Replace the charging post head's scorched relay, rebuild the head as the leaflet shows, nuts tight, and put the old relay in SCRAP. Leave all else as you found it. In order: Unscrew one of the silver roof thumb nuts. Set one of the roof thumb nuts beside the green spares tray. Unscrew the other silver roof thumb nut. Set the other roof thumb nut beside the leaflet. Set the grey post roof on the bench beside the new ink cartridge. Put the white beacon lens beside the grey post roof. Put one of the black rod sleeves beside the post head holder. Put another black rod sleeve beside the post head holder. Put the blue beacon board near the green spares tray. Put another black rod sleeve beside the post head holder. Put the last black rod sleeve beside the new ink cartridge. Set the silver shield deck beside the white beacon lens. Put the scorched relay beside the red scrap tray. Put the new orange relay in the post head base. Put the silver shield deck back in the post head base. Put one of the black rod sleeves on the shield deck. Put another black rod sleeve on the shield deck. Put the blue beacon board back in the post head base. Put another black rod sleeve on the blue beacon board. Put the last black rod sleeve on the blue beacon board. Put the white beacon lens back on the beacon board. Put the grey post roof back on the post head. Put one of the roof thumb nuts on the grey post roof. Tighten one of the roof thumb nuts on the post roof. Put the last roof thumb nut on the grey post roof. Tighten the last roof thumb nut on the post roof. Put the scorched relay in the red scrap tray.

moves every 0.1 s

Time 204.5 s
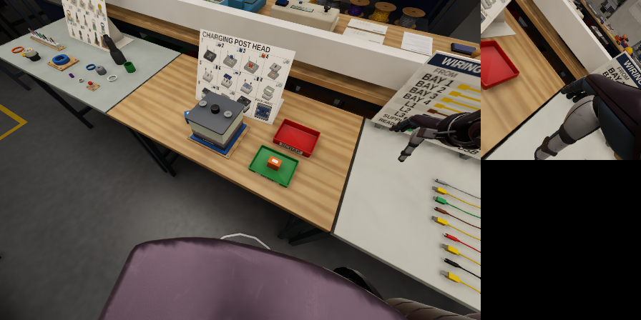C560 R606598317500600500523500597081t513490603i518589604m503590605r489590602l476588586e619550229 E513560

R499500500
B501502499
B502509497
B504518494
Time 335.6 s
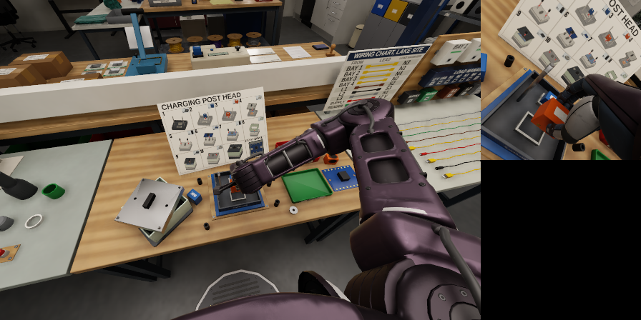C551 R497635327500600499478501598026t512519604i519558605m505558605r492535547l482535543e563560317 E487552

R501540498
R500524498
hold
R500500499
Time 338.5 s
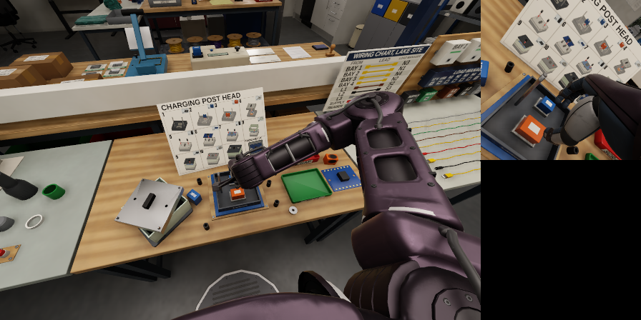C551 R496624327500600500473500596041t513513604i520566605m506566605r492534554l482533549e564556317 E487552

R475464494500486500500r500500502l500500501
R464474492500483500500l500500501e477479505
R456482491500481500500e470482507
R454488490500481500500
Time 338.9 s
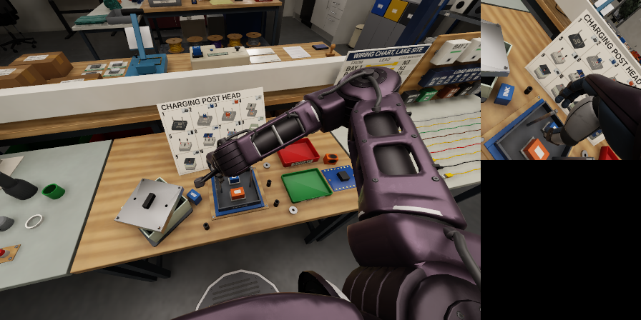C551 R481614324500600500450500586041t513513604i520566605m506566605r492534555l482533550e556547319 E487552

R454492490500482500500
R454495489500482500500
R454497489500481500500e466497502
R452499489500481501500e463497500
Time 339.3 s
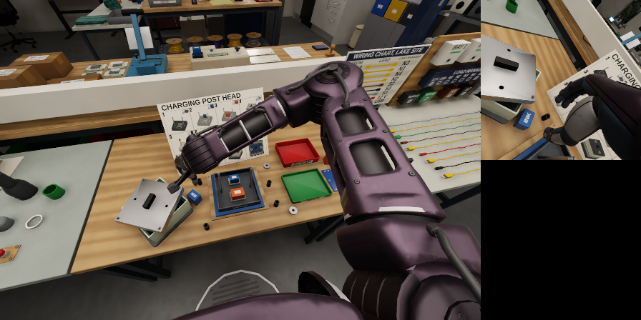C551 R461612320501600500428501569041t513513604i520566605m506566605r492534555l482533550e541545321 E487552

R453502490500482501500
R453504489500481500500
R454507489500481500500
R454510490500481501500e464508494
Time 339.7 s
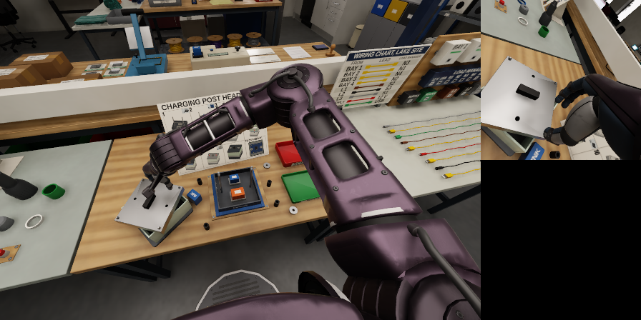C551 R441614315501600500412501547041t513513604i520566605m506566605r492534555l482533550e525546320 E487552

R456516490500482501500e464511492
R461521491500482501500e466519491
R472527494501485501500
R485529497501489501500e494540497
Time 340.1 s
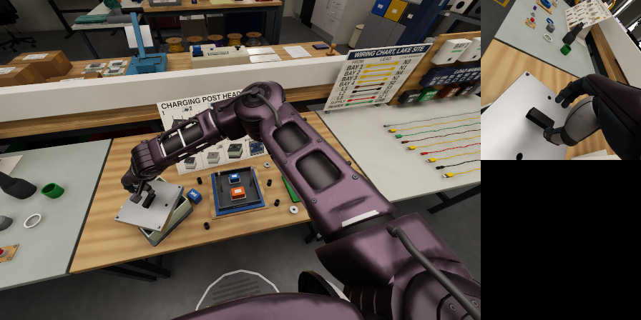C551 R427623312500600500403500524041t513513604i520566605m506566605r492534555l482533550e512551316 E487552

R495520499e501533499
R501508500500499500500
hold
hold
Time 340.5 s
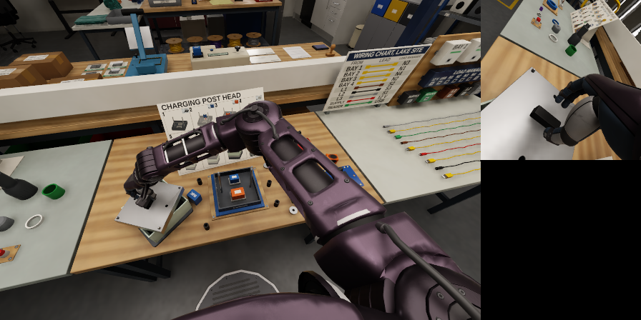C551 R426628312500600500402500521041t513513604i520566605m506566605r492534555l482533550e512561316 E487552

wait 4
R500500499
hold
hold
R500508498t500505500i500495500m500496500e502512499
R500515498e503522498
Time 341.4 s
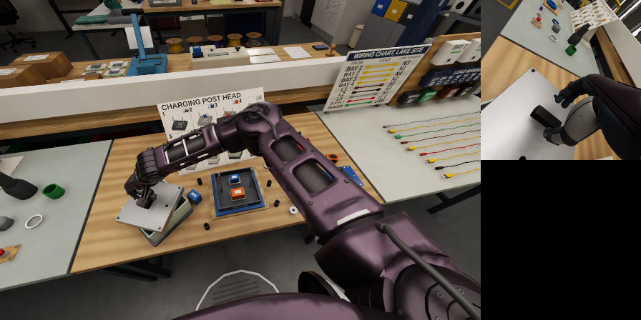C551 R426629312500600500402500521039t513514604i520565605m506566605r492534555l482533550e512563316 E487552

R500516499i500495500m500496500e502523497
R500513499t500504500i500495500m500496500e503518497
R500508499i500495500m500496500e502512498
R500504499t500503500i500495500m500496500e503508499
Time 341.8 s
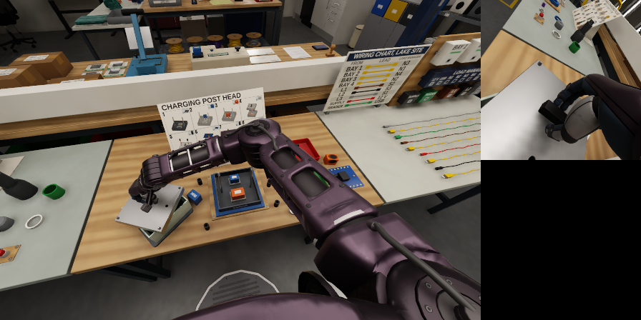C551 R426635312500600500402500521028t513519604i520558605m505560605r492534555l482533550e513571315 E487552

Rt500503500i500495500m500496500
R500500499t500503500i500495500m500496500
Rt500503500i500495500m500496500
Rt500503500i500494500m500496500
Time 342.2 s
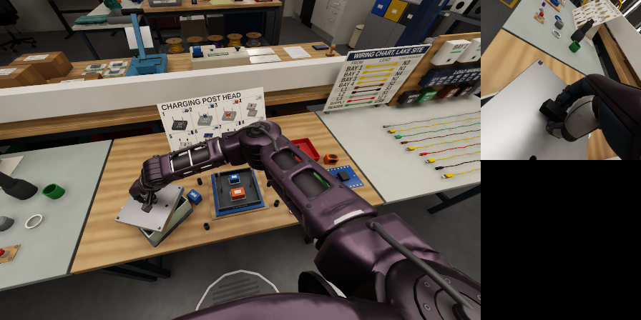C551 R426635312500600500402500521020t513522604i520553606m505555605r492534555l482533550e513571314 E487552

Rt500504500i500499499m500496500
Ri500500499m500496500
Rt499498500m500496500
Rt500502500i499497500m500499500
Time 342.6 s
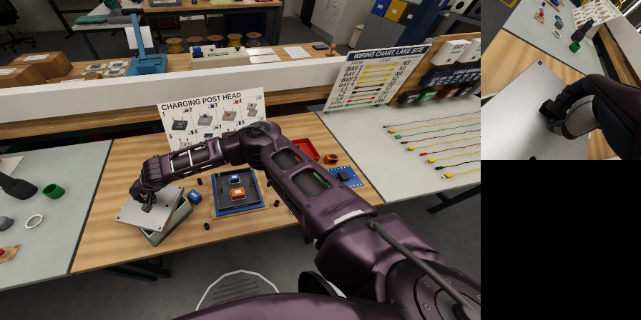C551 R426635312500600500402500521016t513524604i520553605m506552605r492534555l482533550e513571314 E487552

Rt500510497i499493499m499496498r500500498l501500499
R500500499t502519494i498489497m499492496l501500498
Rt502520492i498489496m499490495r500500497
R500498499t502520493i498488496l500500498
R500490499500499500500m500490496r500500498l500500498e504500501
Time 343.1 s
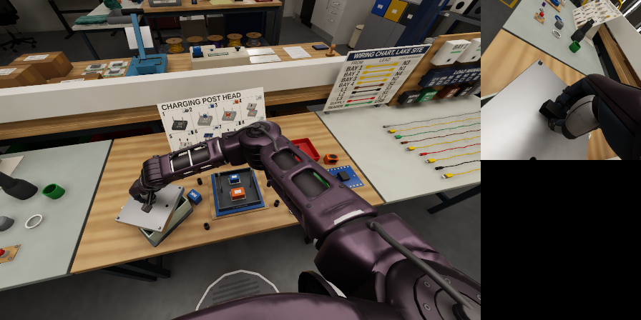C551 R426635312500600500402500521011t513527604i519550605m505551605r492534553l483533548e513571314 E487552

R502479500r500500498e508498503
R512467503500497500500t502520492m500491496r500500498l500500498
R524459506500494500500
R536460510500492501500r500500498l500501498
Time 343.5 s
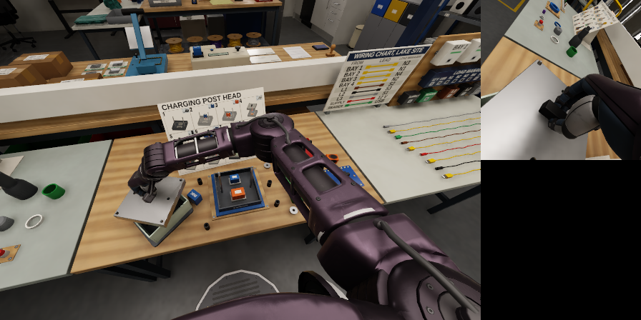C551 R432623314500600500401500517011t513527604i520550606m505551605r492533551l482533545e521567318 E487552

R543466513500491500500
R547471515500491500500
R549475515500492500500r500501498l500501499
R551478515500492499500
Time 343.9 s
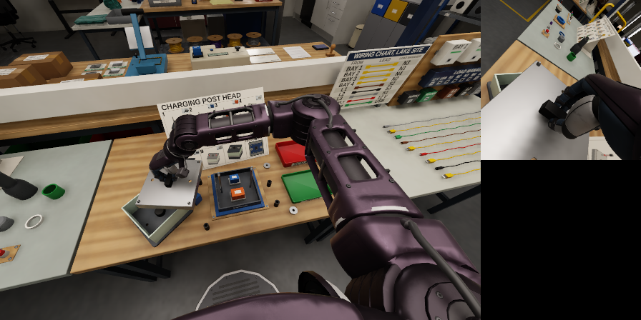C551 R451611320499600500400499504011t513527604i520550606m505551605r492534549l482534544e541559321 E487552

R551481516500492499500e548489496
R552484516499492500500e549493492
R553486516499492500500i498488495r499501499l500500499e547497489
R554491516500491499500e543499487
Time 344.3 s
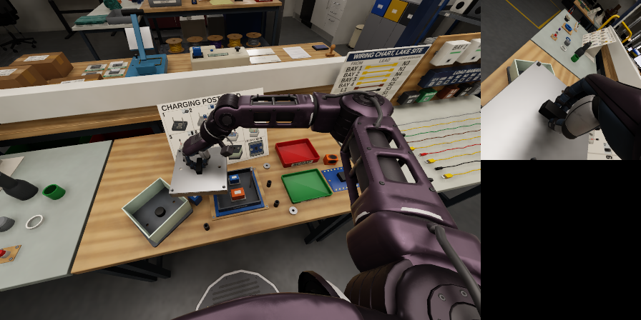C551 R473605327499600500400499493011t513527604i520550606m505551605r492535548l482535543e561557318 E487551

R553496517500491499500e538501486
R549507516500492500500e531509486
R542519513500492500500e525513487
R525530507e511515493
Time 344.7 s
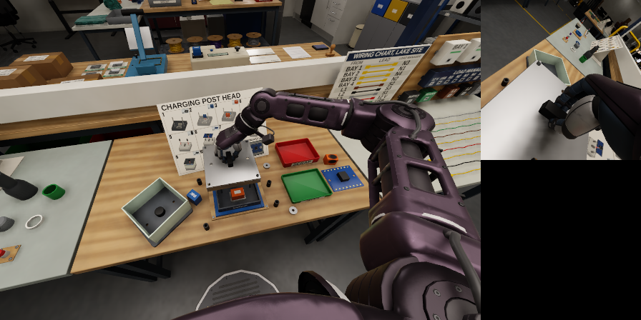C551 R494608334499600500402499480011t513527604i519550605m505551605r491535547l482535543e575560312 E487551

R508533502500498499500e502516497
R500522499e499510499
hold
hold
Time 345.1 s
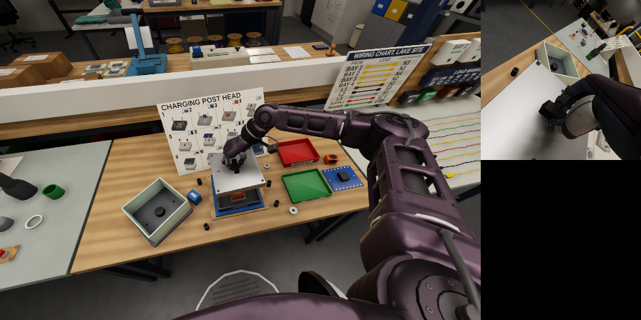C551 R496618335500600500402500478011t512527604i519550605m505551605r491535547l482535543e576564311 E487552

hold
hold
hold
R498498499
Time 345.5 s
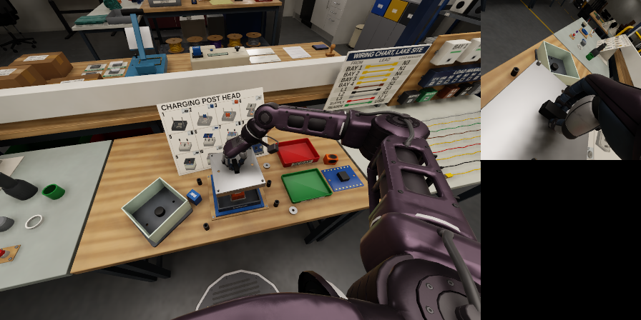C551 R497618335500600500402500478011t512527604i519550605m505551605r491535547l482535543e576564311 E487552

R497498498
R498498498
hold
hold
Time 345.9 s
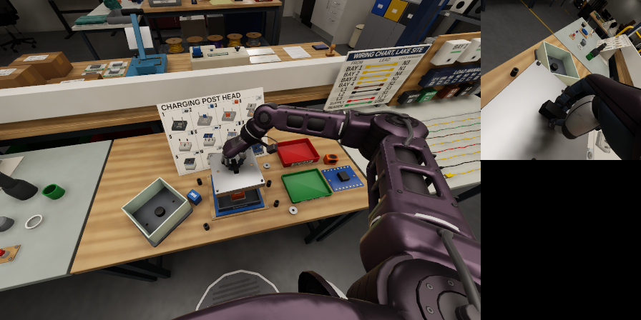C551 R496618335500600500402500478011t512527604i519550605m505551605r491535547l482535543e575564311 E487552

R499499499500502501500
R499500499499503501500
R500502498
R500504498500501500500
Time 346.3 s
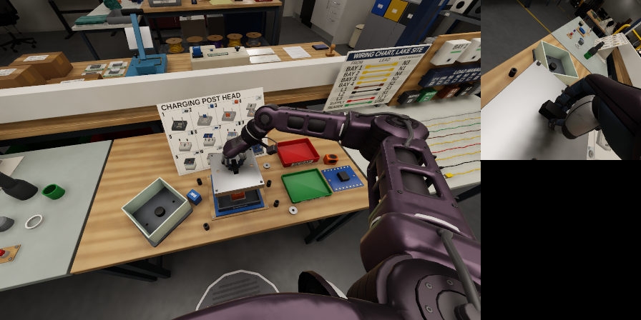C551 R496619335499600499402499481011t512527604i519550605m505551605r491535547l482535543e576565311 E487552

R499505499
R499504499
R499502499
hold
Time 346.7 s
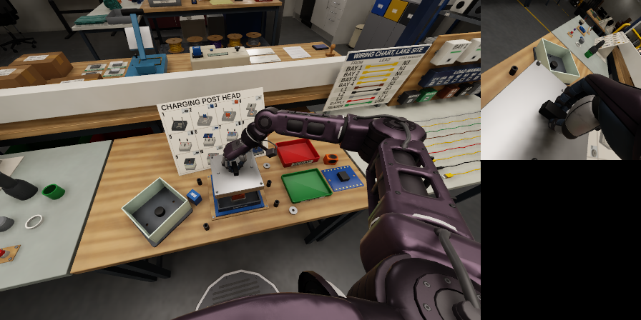C551 R496621335499600499402499481011t512527604i519550605m505551605r491535547l482535543e576566311 E487552

hold
hold
R499510498
R499522498
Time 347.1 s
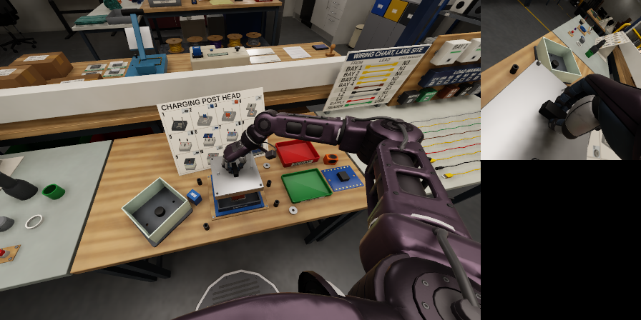C551 R496625335499600499402499481011t512527604i519550605m505551605r491535547l482535543e575567311 E487552

R500528499
R499527499
R499527498e496511499
R499525498
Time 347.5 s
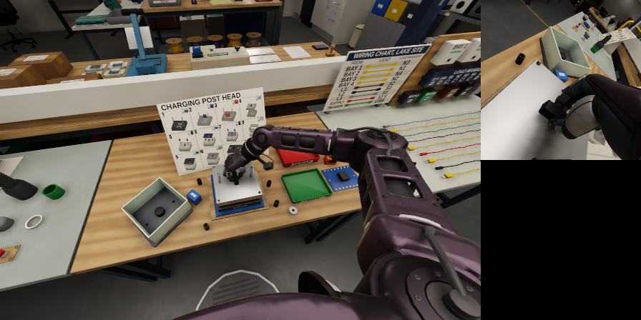C551 R496636335499600499402499481011t512527604i519550605m505551605r491535547l482535543e573573310 E487552

R499519499
R500512499
R500505499
Rt504520492r500501500
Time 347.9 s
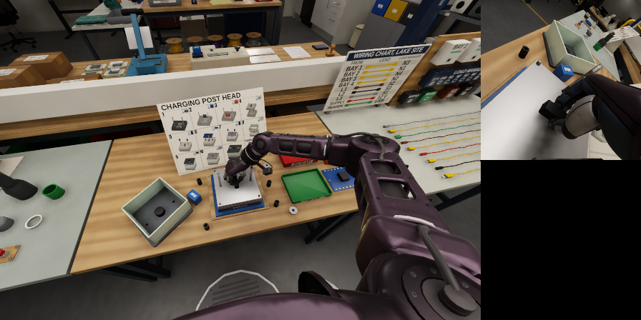C551 R496642335499600499402499481011t512527604i519550605m505551605r491535547l482535543e572577310 E487552

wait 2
R499500499t501510497i499494498m500495498
Rt499500500i500499500m500499500r500499500
Rt500498500i500502500m500502500
Rt500496500i500504500m500505500
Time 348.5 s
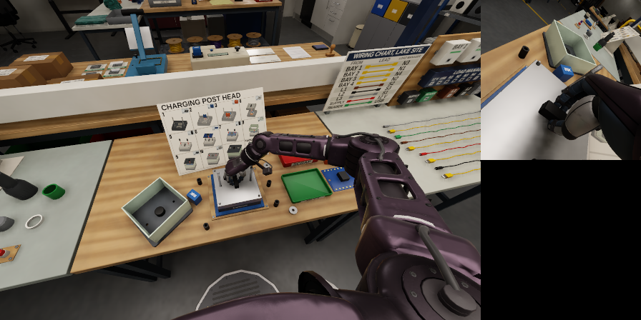C551 R496642335499600499402499481014t512525604i520551606m506551605r492535547l482535543e572577310 E487552

Rt500491500i500512500m500511500r500500501l500500501
R500496499t500490500m500510500r500499505l500498504
R499482499t500493500r500499504l500499503
R499466499t500498500l501499505
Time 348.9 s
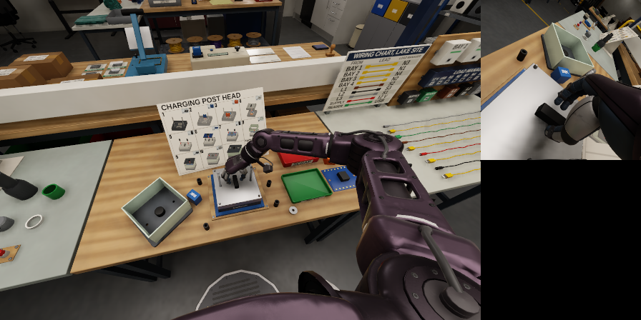C551 R496639335499600499402499481034t512516604i520562606m506562605r492534551l481533545e573575310 E487552

R499453499r500500502
R499448499500501500500l501499503e509472502
R499453499500506500500i500499500r500500502l500499502
R497459499499512500500r500500502l500500501
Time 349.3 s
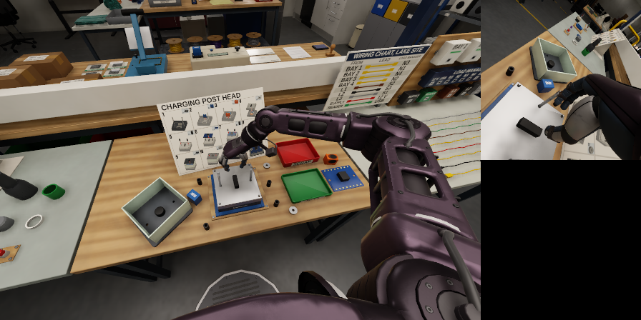C551 R496619335499600500401499485034t512516604i520563606m506562605r492534553l482533549e576564311 E487552

R493466500499516500500l500500501
R488472502500518500500r500500502
R481484503500519500500
R475496505500519500500
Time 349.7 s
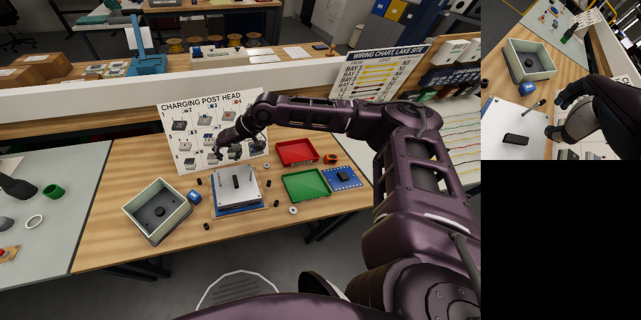C551 R491608336499600499401499511033t512516604i520562606m506562605r492534555l482533550e576558312 E487552

R473506506500519500500
R474513505500520500500e478501510
R476518504500520500500
R477520504500519500500
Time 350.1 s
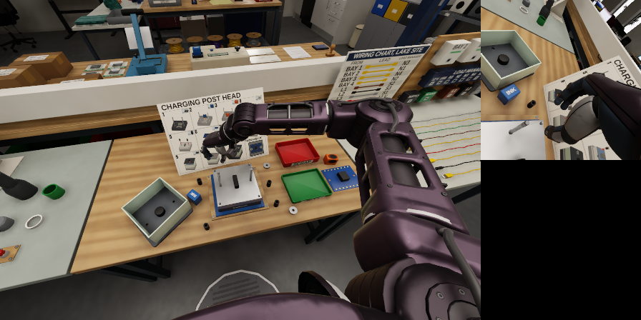C551 R481612339499600499408499539033t512516604i520562606m506562605r492534555l482533550e567558316 E487552

R479522504500519500500
R480523503501519500500
R480523503501520500500
R481523503500520499500
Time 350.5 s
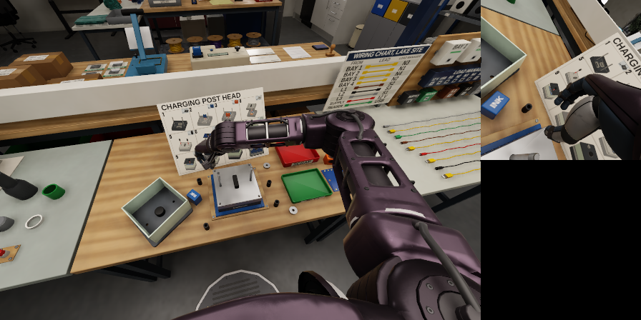C551 R471623341499600499425500566033t512516604i520562606m506562605r492534555l482533550e557566318 E487552

R482524503500519499500
R482525503501519500500
R483525502501519500500
R484526502500519500500e471520496
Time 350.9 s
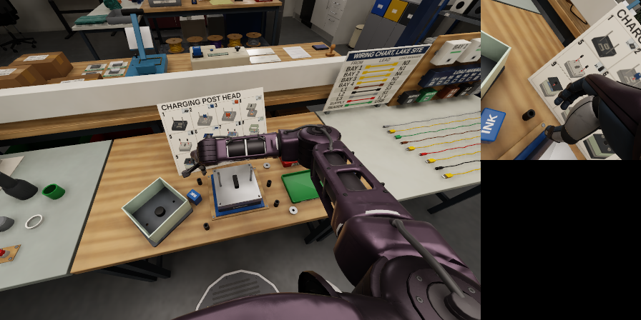C551 R465633343499600500443500582033t512516604i520562606m506562605r492534555l482533550e545576318 E487552

R485526502500519499500e470518495
R486527502501519499500e470519493
R488527501501519500500
R491525501501518500500
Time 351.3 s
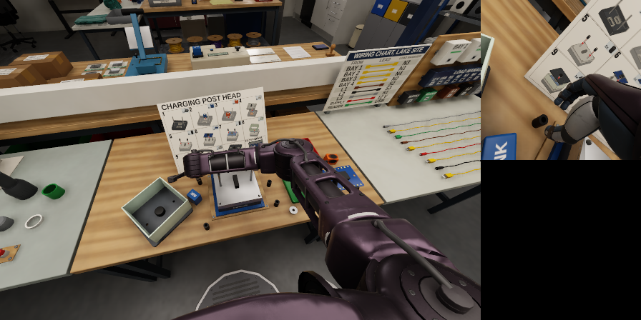C551 R458645344499600500472500596033t512516604i520562606m506562605r492534555l482533550e533584315 E487552

R495515500501511500500
hold
hold
hold
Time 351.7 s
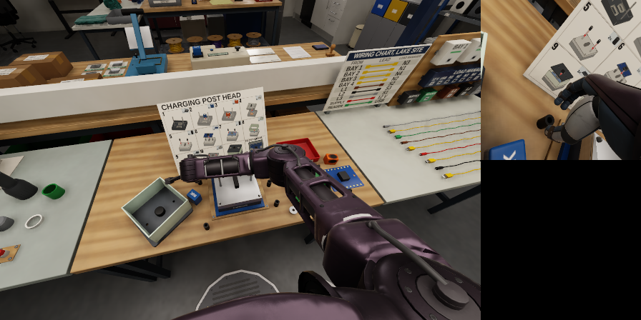C551 R458648344499600500479500598033t512516604i520562606m506562605r492534555l482533550e529587313 E487552

R499500499
R499501499t500505500i500494500m500495500
R500508499499500499500
R502515499i500494500
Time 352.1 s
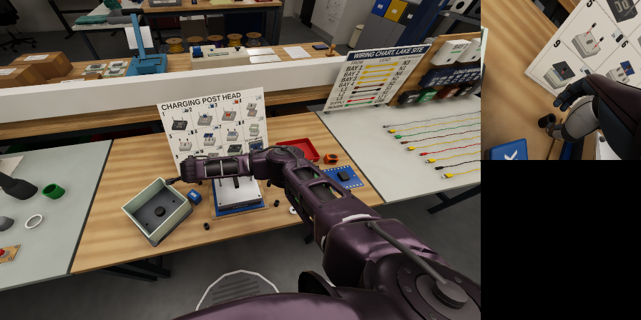C551 R458650344500600499479501598025t512520604i520557606m506558605r492534555l482533550e529588312 E487552

R501516499t500504500i500494499m500495500
R501513499t500504500i500494499m500495500
R500508499i500494500m500495500
R500504499t500504500m500495500
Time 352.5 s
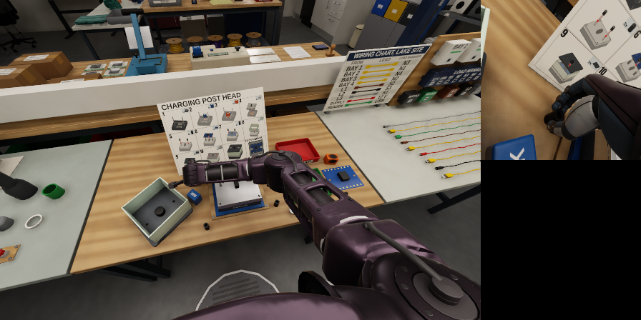C551 R458655344500600499479501598016t513524604i520551605m506553605r492534555l482533550e528591311 E487552

R499502499t500504500i500496500m500495500
Rt500504500i500494500m500495500
Rt500499500m500501500
Rt500504499i500499499m499498499
